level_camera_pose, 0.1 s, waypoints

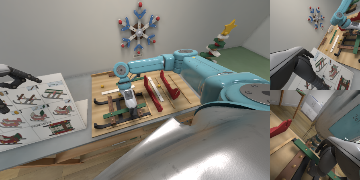R -18 458 227, -2 100 1, 30 2 -95, 18, tips 17 24 107, 17 70 108, 6 43 74. L -363 237 171, 1 100 0, -18 0 -98, 72, tips 15 12 123, 15 -105 124, 6 -43 75. Base. Head -35 52. Camera 532, 0 79 62, 100 0 0
R495615307498600501530502405018t500500500i500500500m500500500 L409559293501600500482500402072t500500500i500500500m500500500 B500500500 E500500

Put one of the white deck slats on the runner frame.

R495612308499600500529501404020t500498500i500502500 L411558294500600500482500402067t500498501i500508502m500499499 E501500
